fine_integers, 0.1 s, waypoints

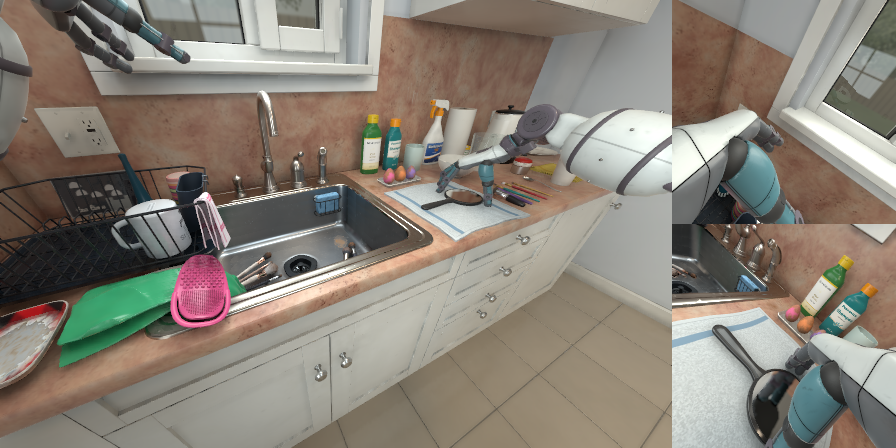R 683 -704 19, 1 0 -100, 94 34 1, 119, tips 21 -16 151, 30 132 153, 6 133 153. L 861 49 371, 59 -59 -55, -71 -71 0, 119, tips 21 13 152, 30 -130 154, 6 -130 154. Camera 259 -38 331, 76 -37 -54, -43 -90 0
68340,-70354,1917,17933,25695,172,11900,2115,-1631,15087,2972,13202,15268,560,13251,15330,86148,4867,37143,22952,-9529,12365,11900,2135,1349,15195,2992,-12955,15361,579,-13006,15449

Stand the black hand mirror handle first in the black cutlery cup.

68366,-70405,1213,17985,25820,-95,11155,2123,-1131,15318,2975,12614,15482,572,12897,15446,86271,4755,37063,22967,-9534,12346,11900,2134,1348,15195,2992,-12955,15362,579,-13005,15450
